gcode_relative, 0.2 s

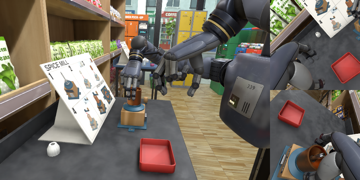R 484 -141 972, -1 0 -100, 33 94 0, 66, tips 16 7 124, 24 87 125, 6 88 125, -10 40 65, -22 39 59. L 405 140 1081, 1 0 -100, -97 25 -1, 46, tips 15 -16 124, 24 -77 125, 6 -78 125, -10 -40 66, -21 -39 59. Base. Camera 539 512 1198, -8 -95 -31, -100 7 4

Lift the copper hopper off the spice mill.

T1 G91 G1 X0.0 Y0.0 Z0.0 A0.0 B0.0 C0.0 S66.6
T1 M100 (thumb) -1.0 0.0 0.0
T2 G91 G1 X0.0 Y0.0 Z0.0 A0.0 B0.0 C0.0 S46.5
